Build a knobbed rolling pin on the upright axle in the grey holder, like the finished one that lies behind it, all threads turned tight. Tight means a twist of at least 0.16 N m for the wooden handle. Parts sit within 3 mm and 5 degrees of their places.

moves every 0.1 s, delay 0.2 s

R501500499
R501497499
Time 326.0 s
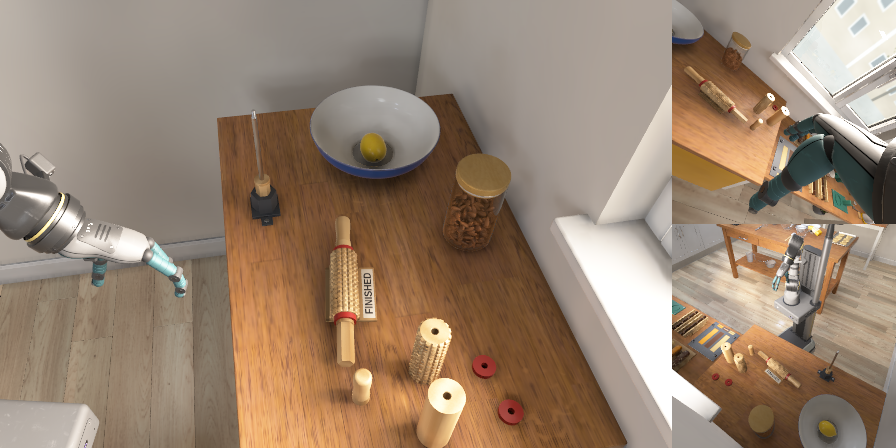C550 R445644347500600500600500495081t513490603i518589604m503590605e363633303

R501490499e500491500
R501481499e500482500
R501473499e501474500
R501469499e502472501
R501469499e501472501
R501473499e499473500
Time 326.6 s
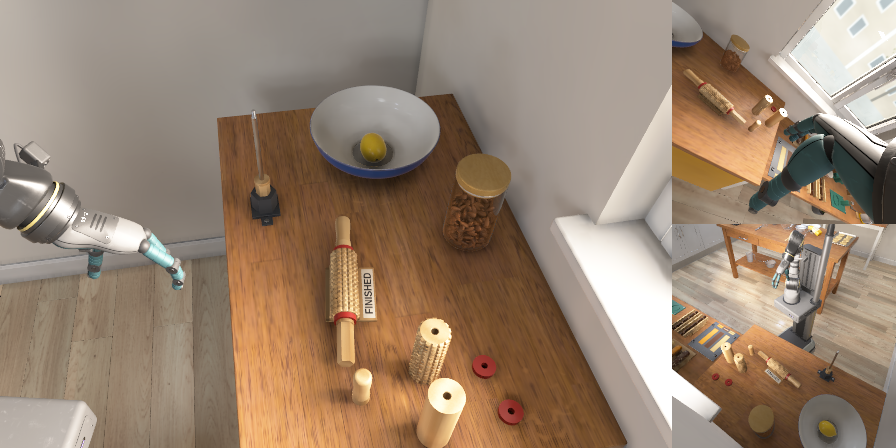C550 R445637347500600500600500495081t513490603i518589604m503590605e364626303

R500482499e497477498
hold
hold
hold
hold
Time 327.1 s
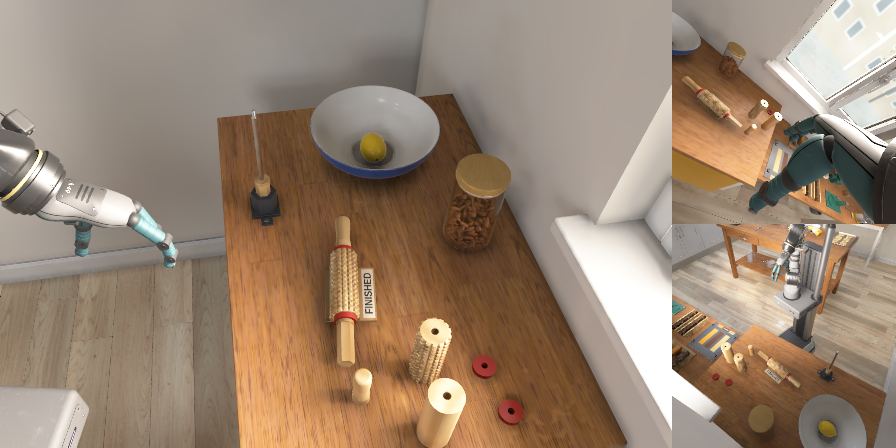C550 R444629347500600500600500495081t513490603i518589604m503590605e363618303

B501499500
B506496503
B514490508
B524482514
B533475518
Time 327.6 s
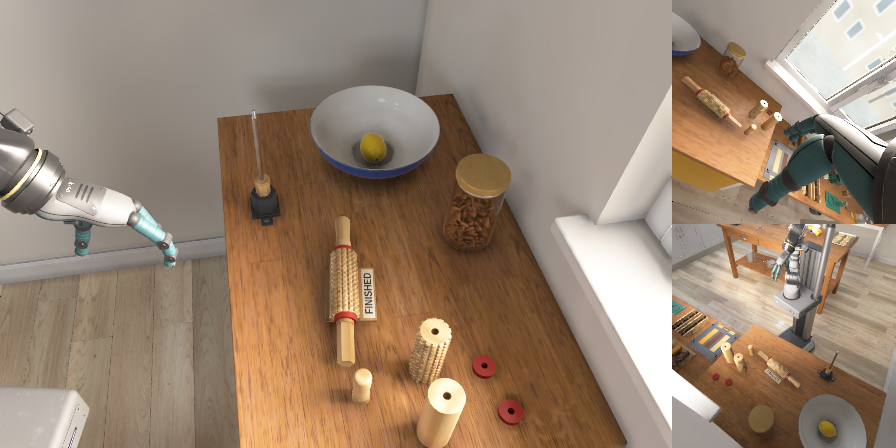C550 R446628347500600500600500496081t513490603i518589604m503590605e366618301

R503500497 B541470522
B547466525
B551464528
B553462529
B553462529
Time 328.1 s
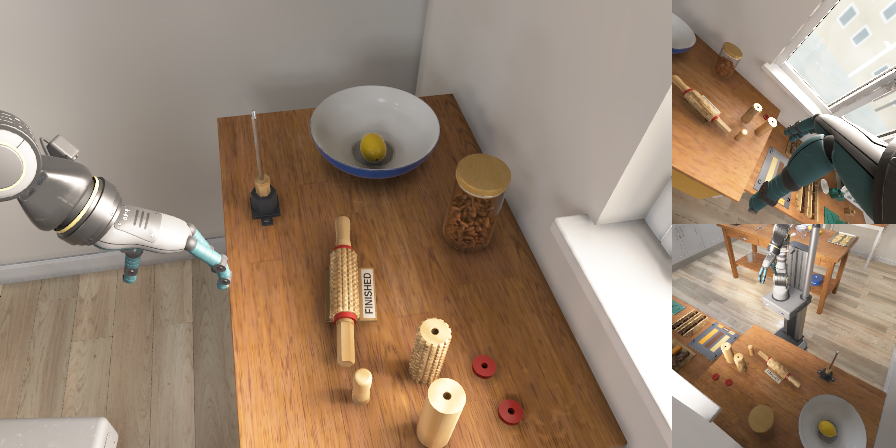C550 R465629337500600500600500504081t513490603i518589604m503590605e388618285

B551463528
B547466526
B542470523
B535475520
B527480515
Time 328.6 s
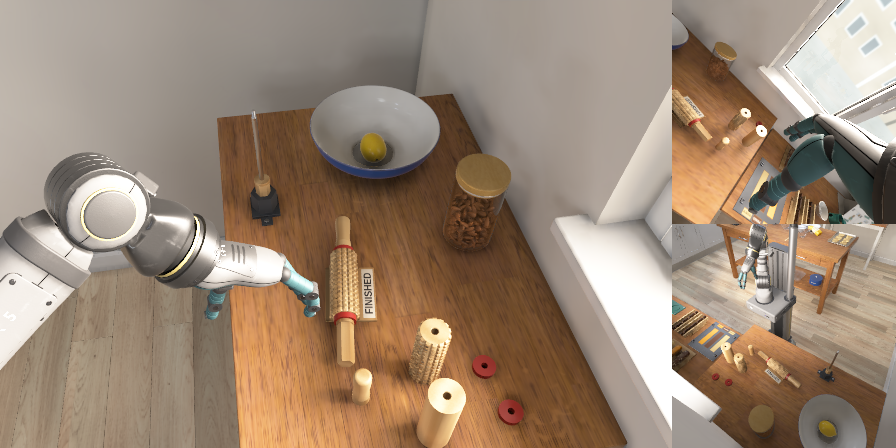C550 R487629328500600500599500514081t513490603i518589604m503590605e416618269

B517487509
B507494504
hold
hold
hold
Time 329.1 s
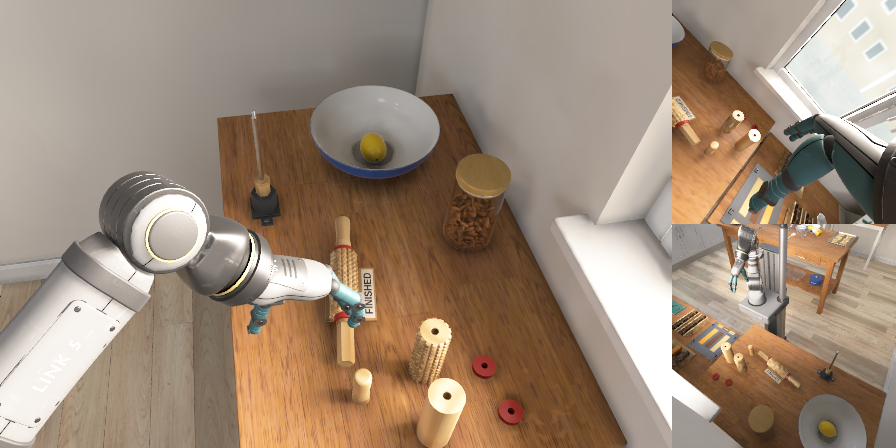C550 R494629326500600500598500518081t513490603i518589604m503590605e425618265

hold
hold
hold
R508507498502500500500
R517516496505500501500
R528528494509500502500
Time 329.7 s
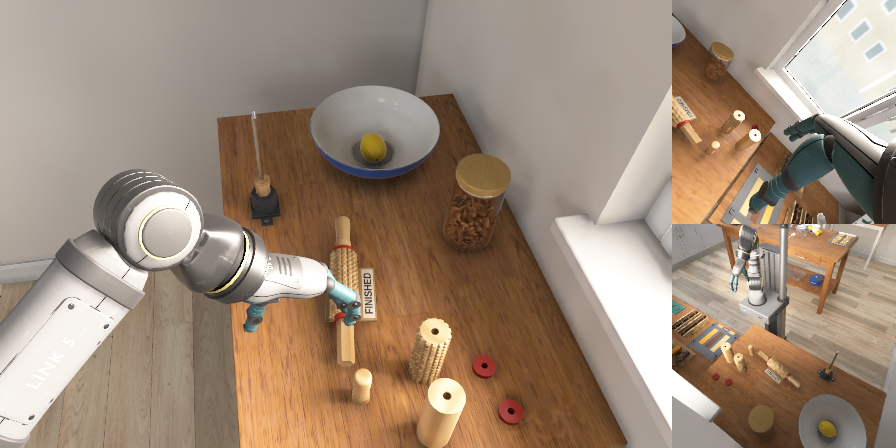C550 R494629326500600500598500518081t513490603i518589604m503590605e425618265

R536536492511499502500
R541542491513499502500
R545546491514500502500
R546548491515500502500
R548549491515500502500
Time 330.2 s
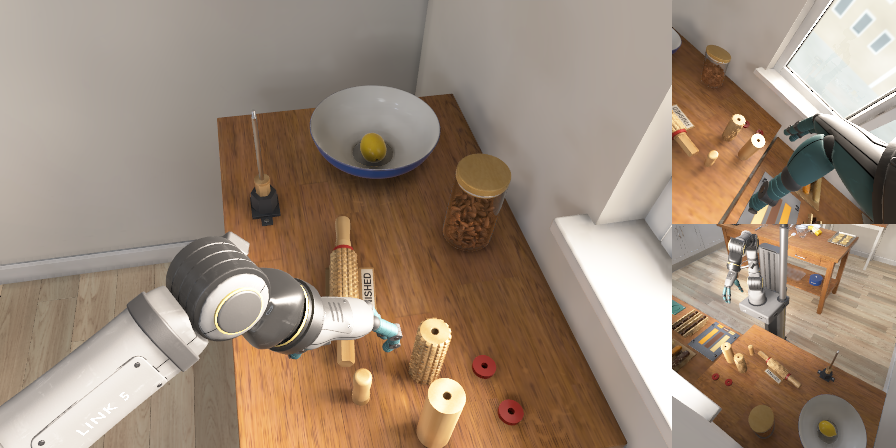C550 R508644324497599515598500519081t513490603i518589604m503590605e425618263

R548550491515500503500
R548550492515500503500
R548551493515500502500
R548551493515500502500
R549551493515500502500
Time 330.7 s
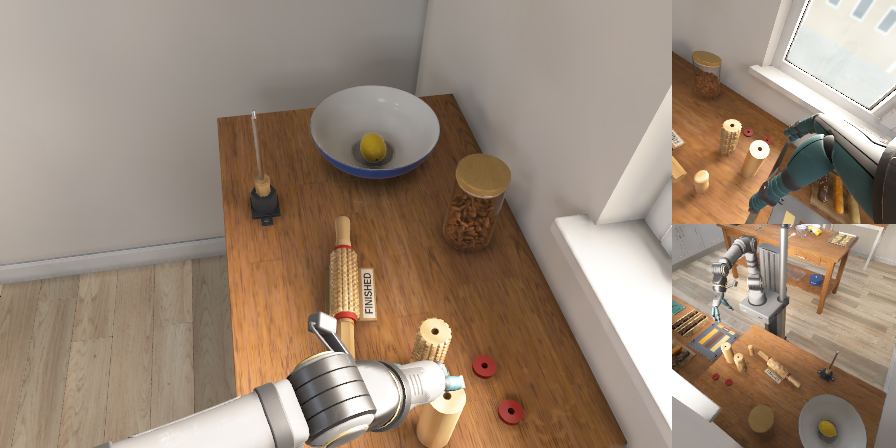C550 R528665322492593536598501519081t513490603i518589604m503590605e434618268

R549551494515500502500
R550551495515500502500
R549551497516500502500
R548551500516500502500
R548551502516500502500
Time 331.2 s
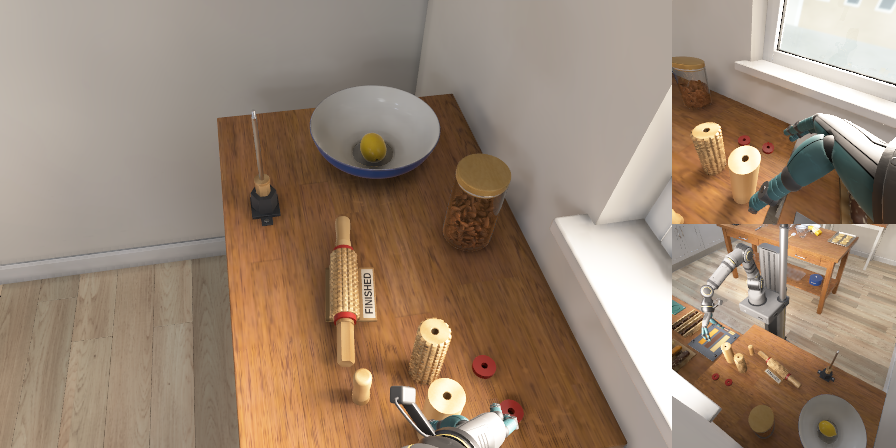C550 R548686321488583555598501520081t513490603i518589604m503590605e454624278

R547550506516499502500
R546550510516499502500
R544548514516499503500
R541546516515500503500
R535542517513500502500
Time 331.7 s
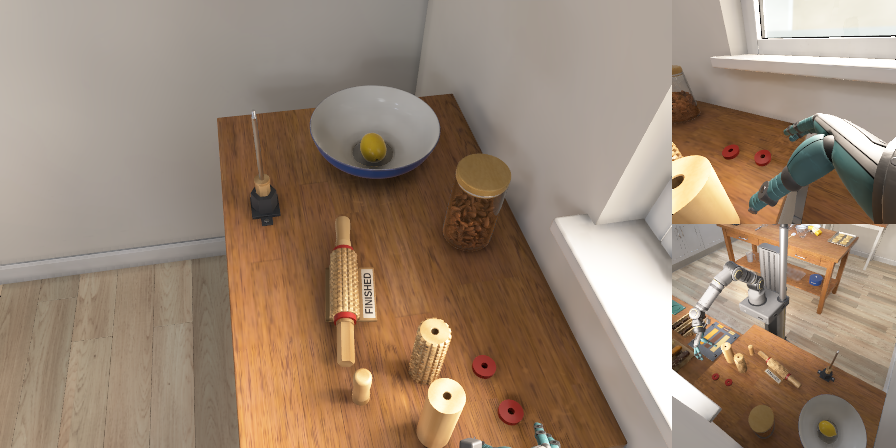C550 R567707324485569571598500520081t513490603i518589604m503590605e479643279

R528537517511500501500
R518528517
R509519516505500500500
R502510512
hold
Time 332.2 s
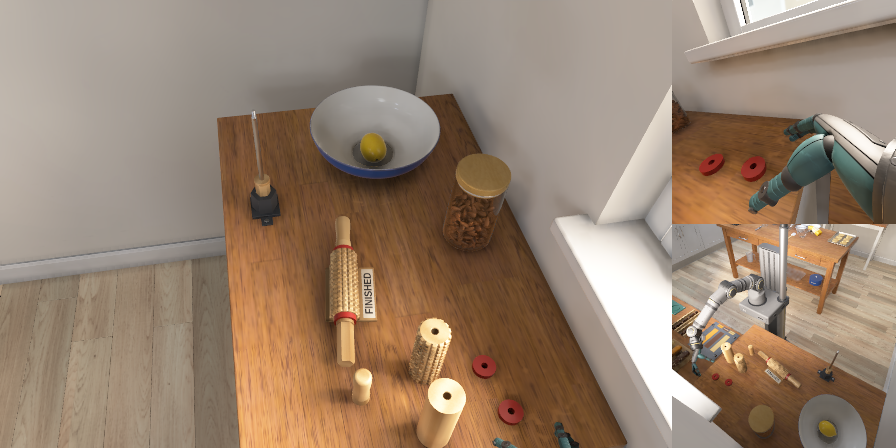C550 R578721331483558580598500521081t513490603i518589604m503590605e490663279

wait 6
R500499499
hold
hold
Rm500499500
Ri498500500m500487500
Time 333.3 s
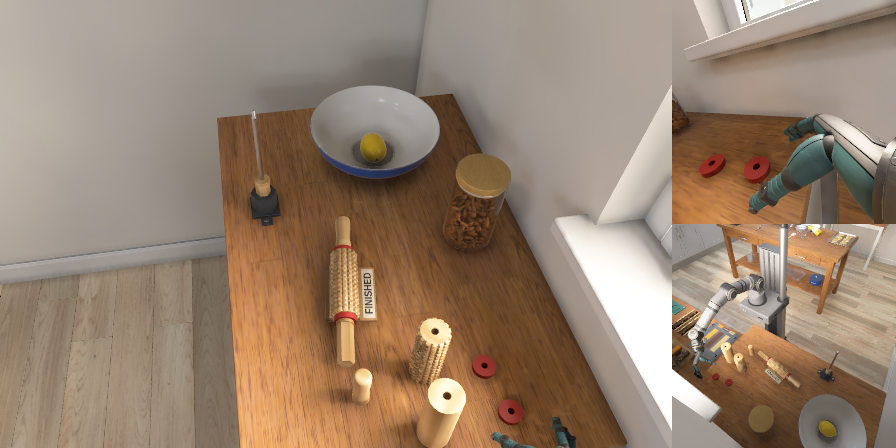C550 R578722332483557580598500520081t513490603i518589604m503590605e490664279

Ri497500500m500460488
Ri496500500m501453471
Rm502462460
Ri498500500m502482467
hold
hold
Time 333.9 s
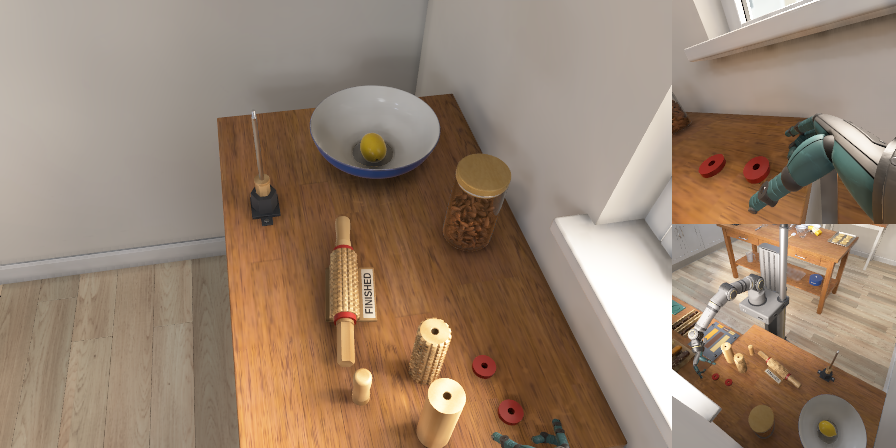C550 R578722332483557580598500520062t513490603i514589604m505539574e490664279

hold
R498505507t500505501i499495501
R496510514t500511501i499489501
R495515521500499501500t500512501i500489501
R495516522t500510501i500491501
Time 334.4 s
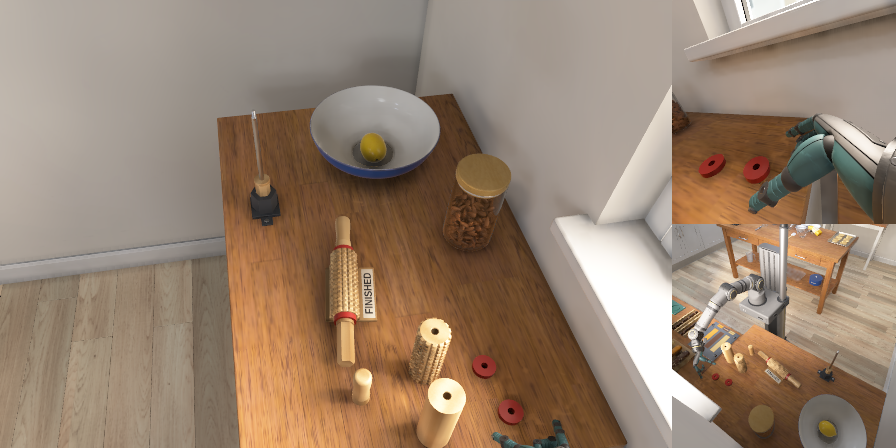C550 R578723333483557580598500521057t513492604i513586605m505536563e490665280

R496514520t500509501i500491501m500500499
R496510516t500501500i500498500m500501500e499507510
R498506509t500502499i500498499
Ri500500499
Rt500501500i500497500m500499500
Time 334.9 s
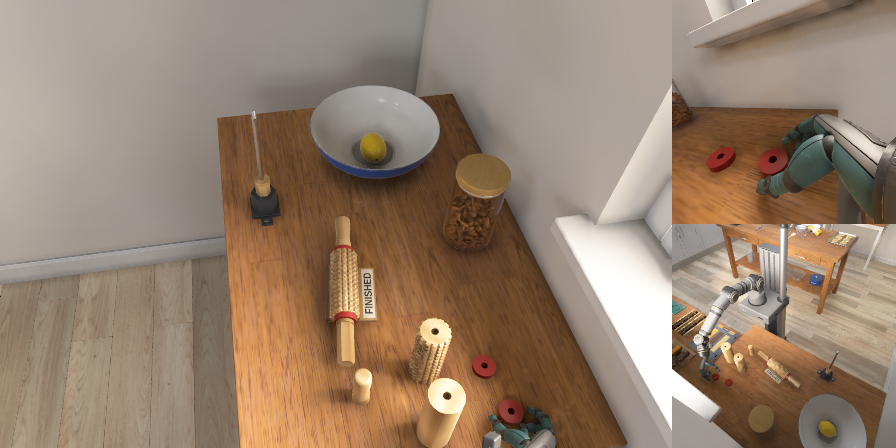C550 R576729342482557580598501521038t513504605i513573606m505537562e490669284

Rt500515499i501484499m500499498
Rt500501500i500500501m500499500
Ri500503500
Rt500499500i500499500m500500501
Rt500504500i500497499
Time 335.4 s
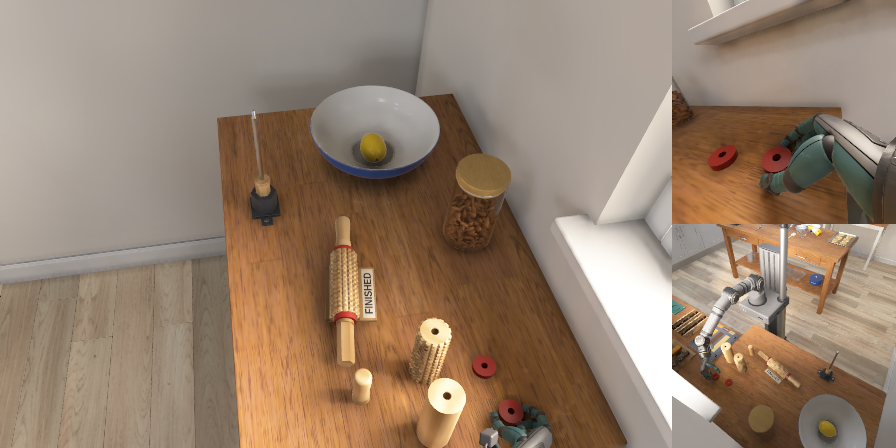C550 R576729342482557580598501521027t513511604i513566606m505536562e490669284

Rt500505500
Rt500505500i500495500
Rt500504500
Rt500504500i500495500
Rt500504500i500495500
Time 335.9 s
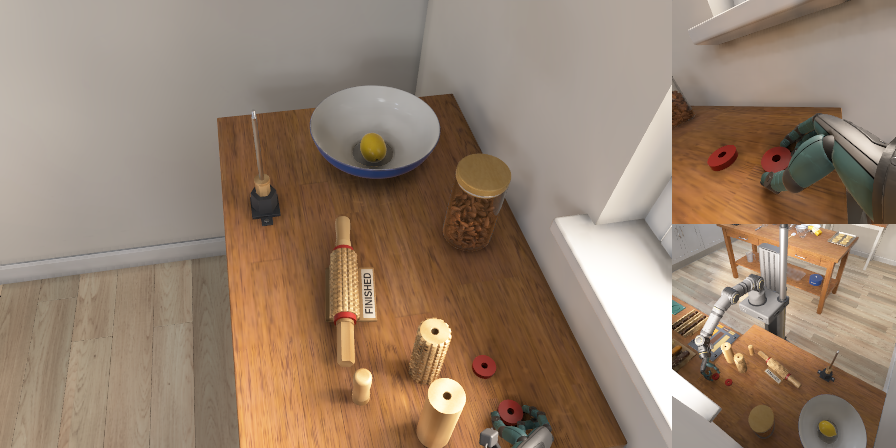C550 R576729342482557580598501521024t513513604i513564605m505536562e490669284

Rt500502500i500498500
Rt500506499i500493499m500500498
Rt500511498i501489498m500500497
Rt500512498i501488497
Rt501513498i502487497m500500497
Rm500500497
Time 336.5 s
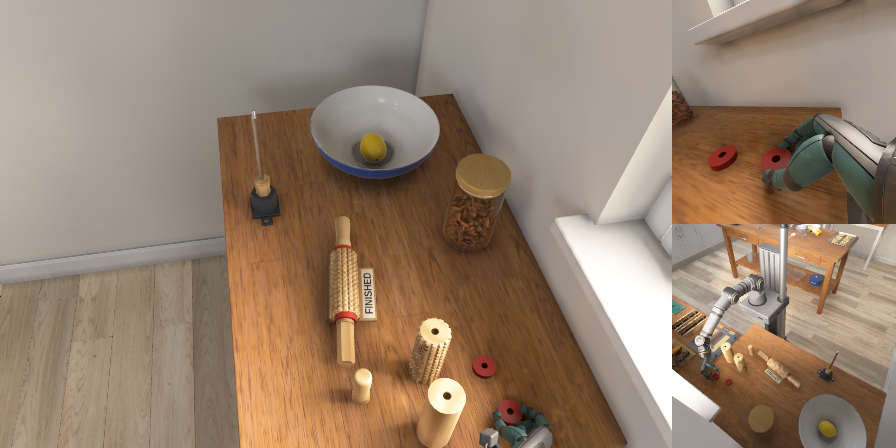C550 R576729342482557580598501521020t513516604i513561605m505536560e490669284

hold
Rm500500497
hold
R500498500
R500488500t501513497m500500498
R499475500
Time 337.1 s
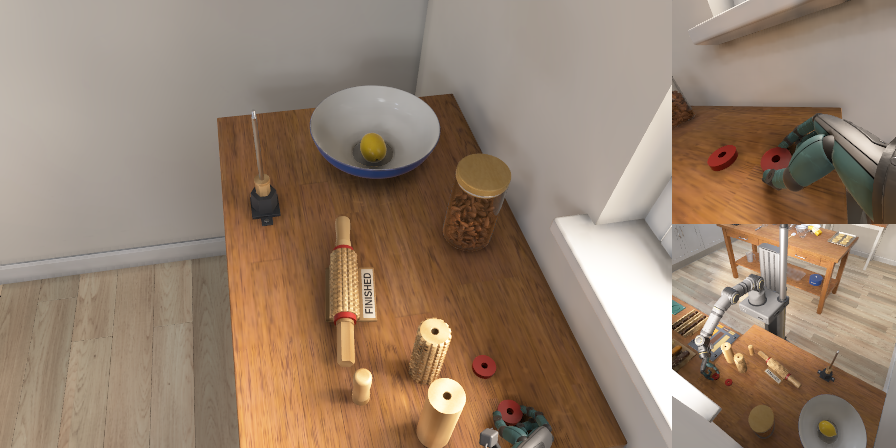C550 R576729342482557580598501521020t513516605i513560605m505536556e490669284

R496460499
R492447499m500501498
R488439499
R483435499
R474436498
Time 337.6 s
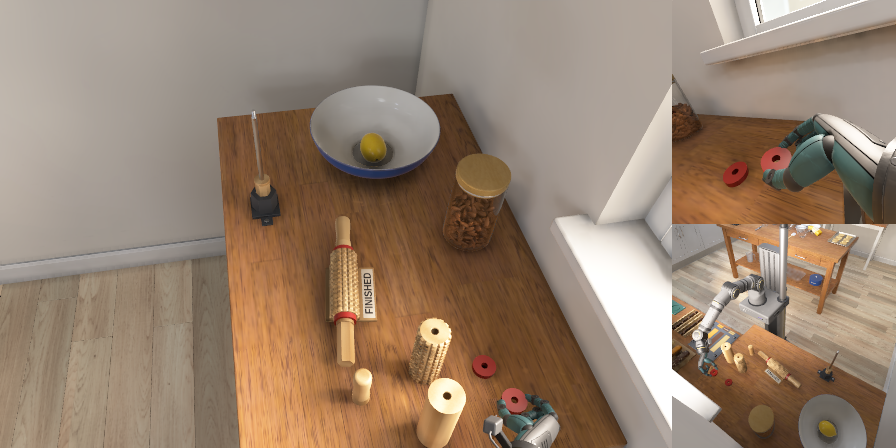C550 R574713342482557580598500521020t513516604i513560605m505537553e486657284

R464440498
R454448497e455446496
R446455498
R443464498
R445472497
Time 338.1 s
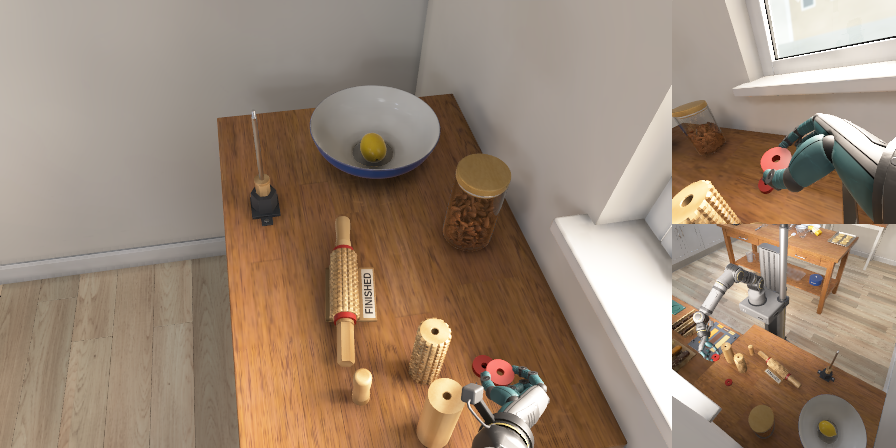C550 R559689342483557580598500521020t513516604i513560605m505537553e470635282

R454481497
R465487498
R479493499
hold
hold
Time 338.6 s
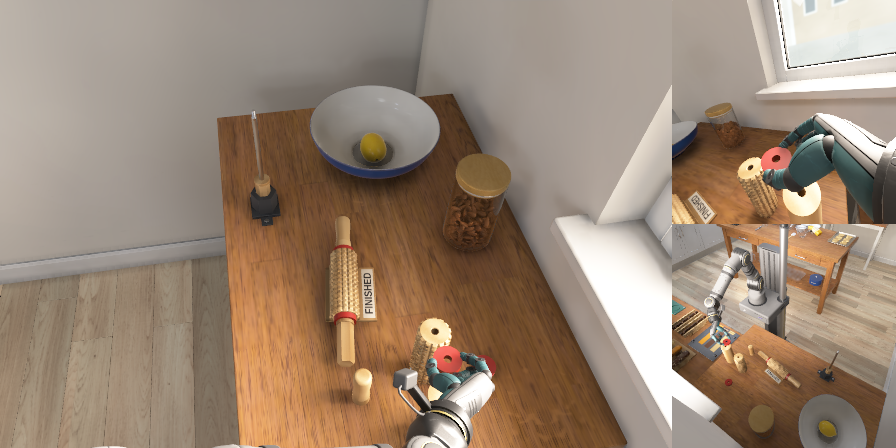C550 R541681341483557580598500521020t513516604i513560605m505537553e455624278

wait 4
R501500499
hold
hold
B500502500
B500509500
Rt502513498 B499519500
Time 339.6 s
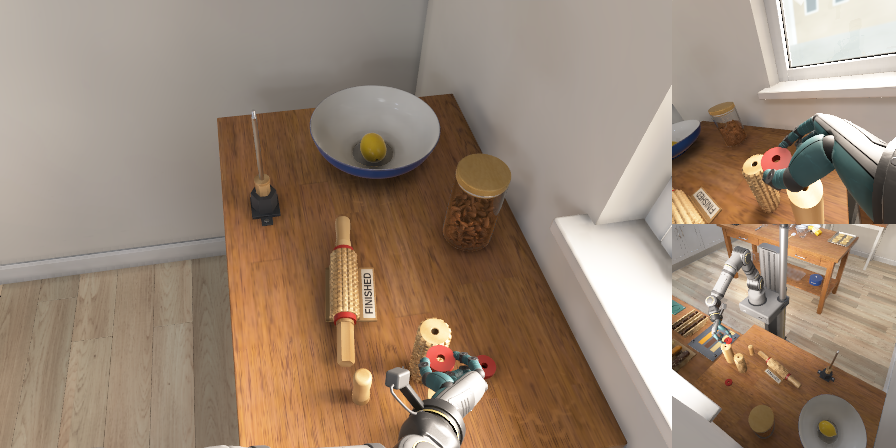C550 R540681341482557580598500521020t513516604i513560605m505537553e454624278

B498529500
B498538500
B498546500
R501500501 B498553500
B498559501
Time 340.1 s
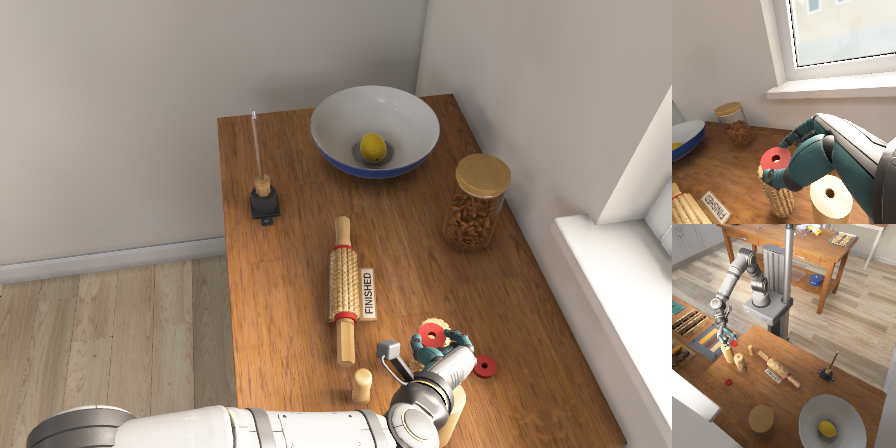C550 R537681354482557580598500521020t514516604i513560605m505537553e451624294

B498563501
B497567500
B497569500
B497569500
B497568500
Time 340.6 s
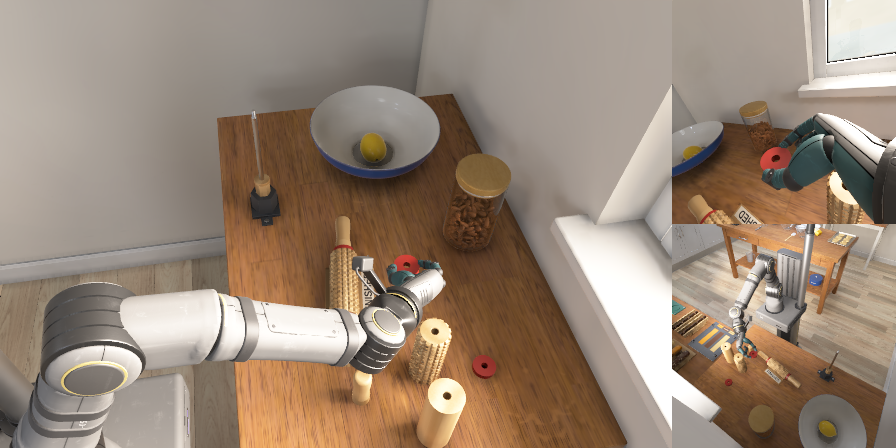C550 R530681387482557580598501521020t514516604i513560605m505537553e443624328

B497566500
B498562501
B498556501
B498549500
B498542500
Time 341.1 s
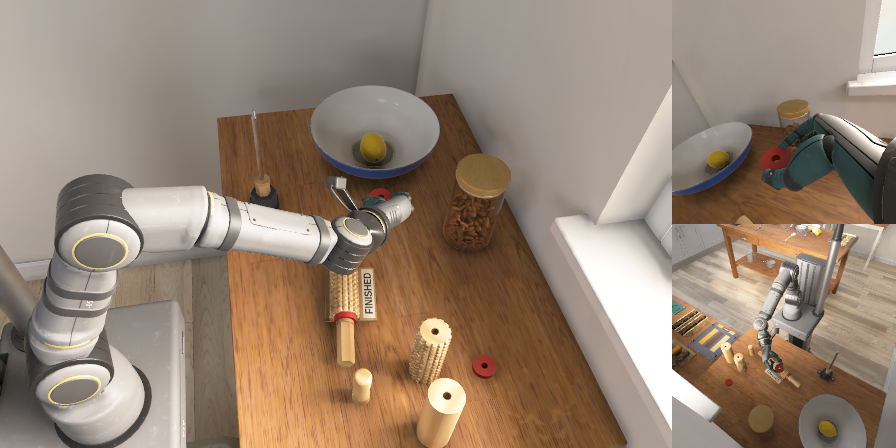C550 R522681423482557580598500522020t514516604i513560605m505537553e436624361

B499533500
B499524500
B499514500
hold
hold
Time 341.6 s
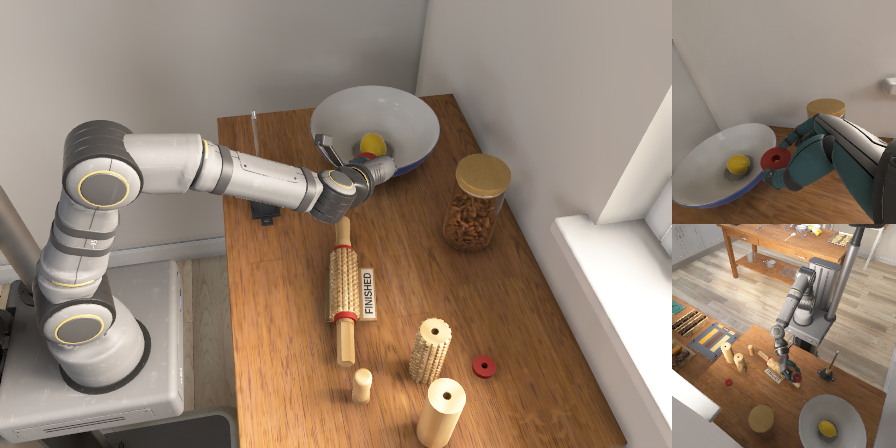C550 R518681441482557580598501522020t514516604i513560605m505537553e432624377

hold
hold
R495496502500496500500
R490491502500492500500
R483485504500486500500
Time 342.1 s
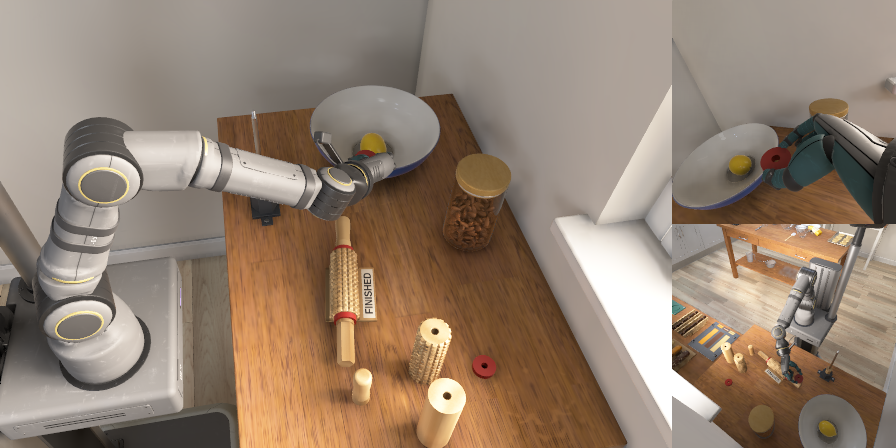C550 R518681441482557580598500522020t514516604i513560605m505537553e432624377

R478481506500482500500
R474478508500479500500
R473477508500478500500
R472477509500477500500
R472477509500477500500
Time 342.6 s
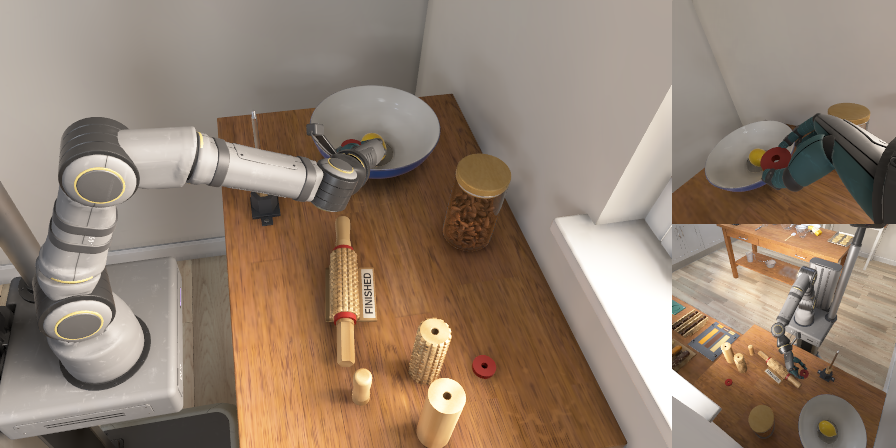C550 R509674443465557574590500543020t514516604i513560605m505537553e431623377

R472477509500477500500
R472477509500478500500
R473478509500478501500
R473479509500478501500
R474479508500479500500
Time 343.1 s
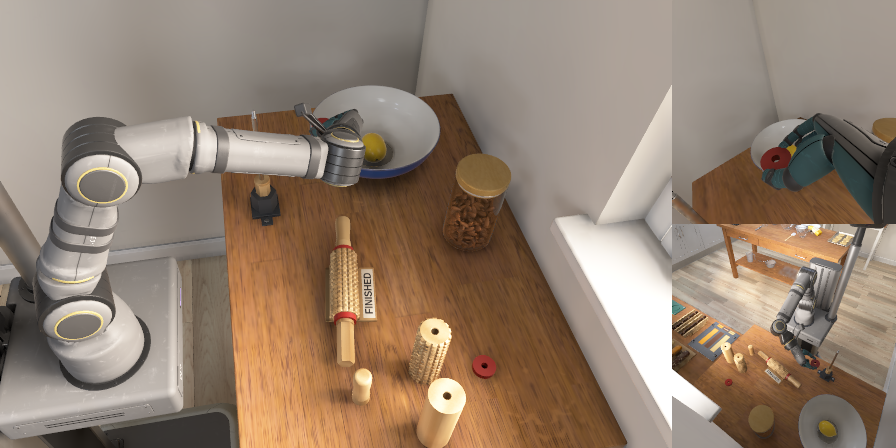C550 R496664447443558559572500570020t514516604i513560605m505537553e432624377

R474480508500480500500
R475481508501480500500
R476482508501481500500
R478483508501482500500
R480487507500485500500
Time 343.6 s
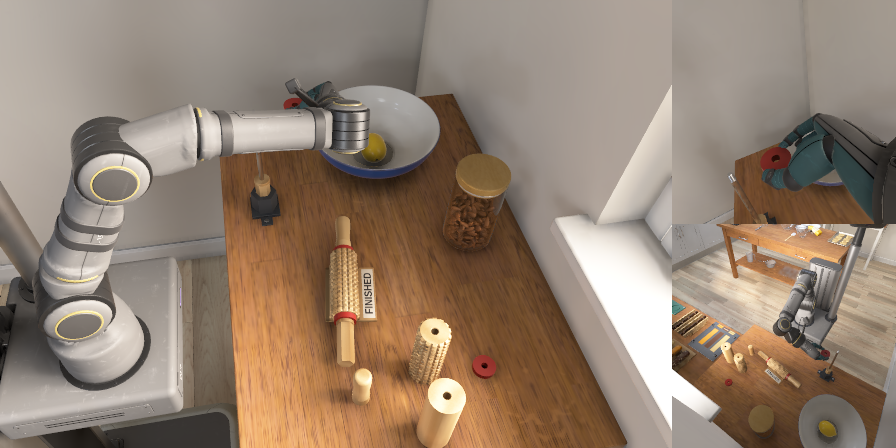C550 R484656450428558539548500588020t514516604i513560605m505537553e435626380

R485493505500489501500
R491499502500493501500
R496502500
hold
hold
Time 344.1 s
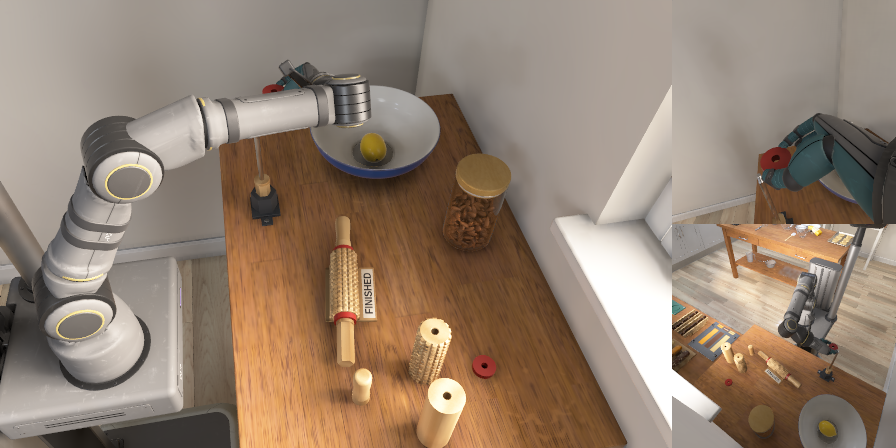C550 R477652452422557526532500595020t514516604i513560605m505537553e436627381

hold
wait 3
R493504503
R485510506
R478515509
R477516510
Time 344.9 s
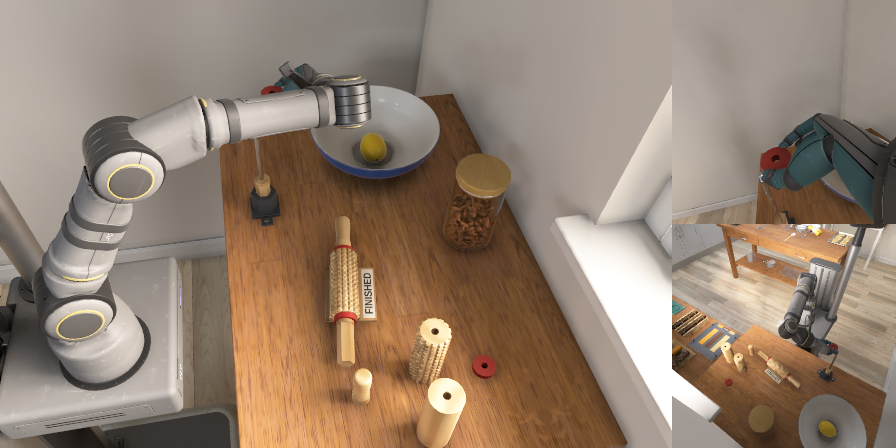C550 R476654453422557525531500595020t514516604i513560605m505537553e435626381

R481516508
R486514506t500513497
R492513503
R496512501
R499512499
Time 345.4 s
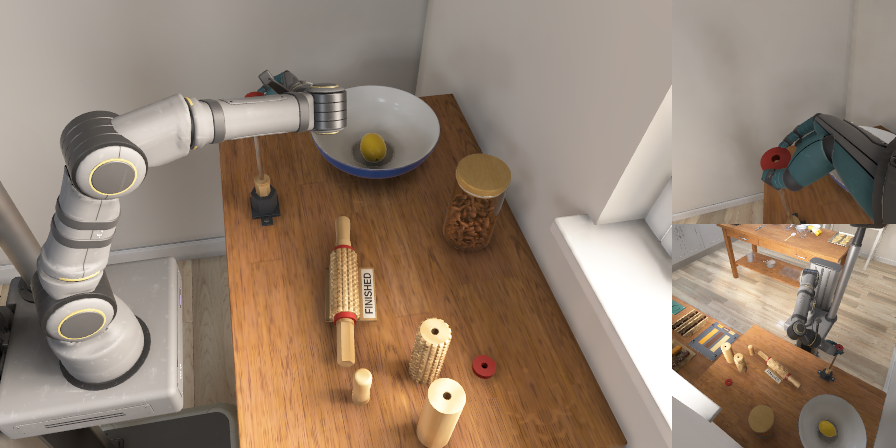C550 R468660456422557525531500595020t514516604i513560605m505537553e431624381

R500512499
R501514499
R501517499
R501527499
R501537499
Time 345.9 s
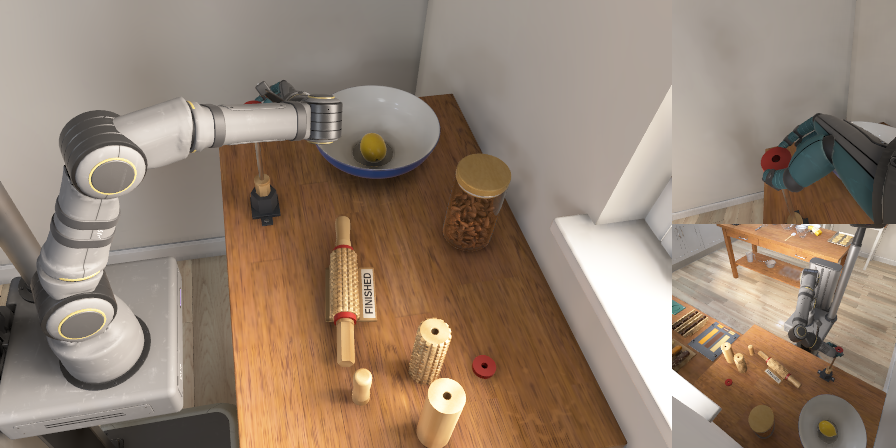C550 R467666456422557525531500595020t513516604i513560605m505537553e431624381

R501546499
R501549499
R500550499
R500549499
R500545499e514512511
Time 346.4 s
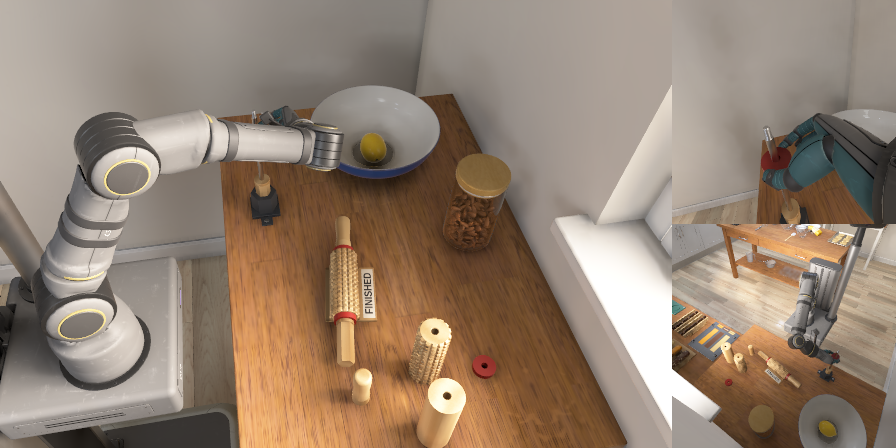C550 R468683456422557525531500595020t513516604i513560605m505537553e436627383

R501541499
R500536499
R500531499
R500525499
R501520499
